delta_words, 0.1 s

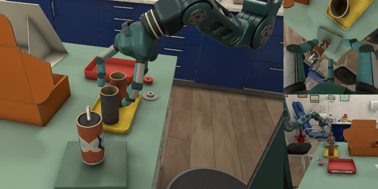R -39 297 459, -33 94 -13, 94 30 -18, 77, tips 0 -47 152, 40 23 152, -40 23 152. Base. Camera 1320, 2 56 83, 100 -4 0

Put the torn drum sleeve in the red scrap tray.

R left 30 up 14 near 43 ccw 8 tipleft 4 open 1t500500500i500500500m500500500 B500500500
